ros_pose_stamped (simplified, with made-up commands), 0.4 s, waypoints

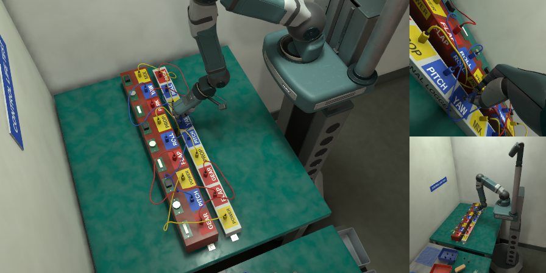R 445 -89 79, 11 -26 -96, 99 8 9, 2, tips 15 34 125, 16 57 126, 7 45 64. Base. Camera 689 729 1226, -21 -51 -83, -92 38 0
pose: {position: {x: 0.4446, y: -0.0886, z: 0.0790}, orientation: {x: 0.677, y: 0.722, z: -0.057, w: 0.130}}
gripper: {position: 0.0016}
thumb: {thumb_x: 0.0147, thumb_y: 0.0341, thumb_z: 0.1249}
index: {index_x: 0.0158, index_y: 0.0568, index_z: 0.1263}
middle: {middle_x: 0.0068, middle_y: 0.0447, middle_z: 0.0640}
base: {forward: 0.0000, left: 0.0000, turn_left: 0.000}

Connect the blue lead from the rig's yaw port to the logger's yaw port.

pose: {position: {x: 0.4448, y: -0.0864, z: 0.0731}, orientation: {x: 0.647, y: 0.743, z: -0.070, w: 0.156}}
gripper: {position: 0.0000}
thumb: {thumb_x: 0.0158, thumb_y: 0.0419, thumb_z: 0.1226}
index: {index_x: 0.0169, index_y: 0.0485, index_z: 0.1238}
middle: {middle_x: 0.0067, middle_y: 0.0446, middle_z: 0.0634}
